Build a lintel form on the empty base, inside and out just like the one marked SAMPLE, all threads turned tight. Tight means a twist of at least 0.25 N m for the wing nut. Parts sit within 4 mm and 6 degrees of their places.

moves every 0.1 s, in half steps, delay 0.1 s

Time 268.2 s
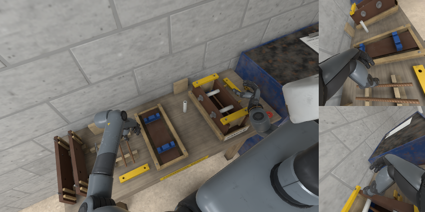C555 R588686402446521581583500555061t517508624i527585625m506586624r487540566e641652283 L443710350491598481427481434043t517483623i526424625m506424624r485424621e440646259

L476518491513532491500
L476520491514532492500
L480522490514530492500
L483524490513526491500
L486522491510520493500
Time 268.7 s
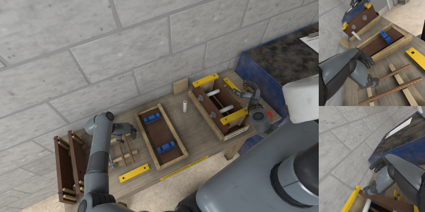C555 R588686402446521581583500555061t517508624i527585625m506586624r487540566e641652283 L437716348497600496410495457043t517483623i526424625m506424624r485424621e441645262

L490518493506514495500
L495514496503508498500
L497508500502504499500
hold
L499500498
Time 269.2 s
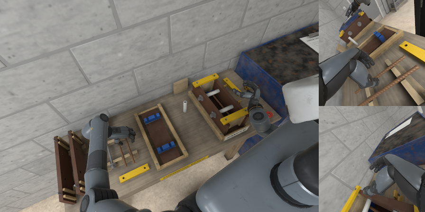C555 R588686402446521581583500555061t517508624i527585625m506586624r487540566e641652283 L435720347501600500406501466043t517483623i526424625m506424624r485424621e442645265

hold
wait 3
L500504500t500496500i500505500m500505500r500505500
L500508500
L500514497t500496500m500505500r500505500
L500518497t500496500i500504500m500505500r500505500
